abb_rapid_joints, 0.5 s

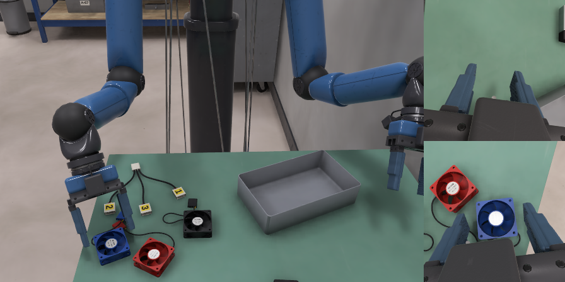R joints 5 10 100 21 -78 -33, 610 -187 49, 54 30 -79, 49 -87 0, 78. L joints 33 12 112 29 -94 -26, 550 397 127, 62 -16 -77, -8 -99 14, 50. Torso joints 687. Camera 1093 20 631, -80 -1 -60, -2 100 1
T_ROB_R: MoveAbsJ [5.4,10.3,99.8,21.1,-78.3,-33.2], vmax, fine, tool0;
T_ROB_R: g_MoveTo 77.9;
T_ROB_L: MoveAbsJ [33.4,11.9,111.5,28.6,-93.6,-25.5], vmax, fine, tool0;
T_ROB_L: g_MoveTo 49.7;
Set_torso [687.5];

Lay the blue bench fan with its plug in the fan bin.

T_ROB_R: MoveAbsJ [5.1,10.2,95.3,21.2,-74.0,-34.4], vmax, fine, tool0;
T_ROB_R: g_MoveTo 31.0;
T_ROB_L: MoveAbsJ [33.3,11.9,111.4,28.6,-93.5,-25.5], vmax, fine, tool0;
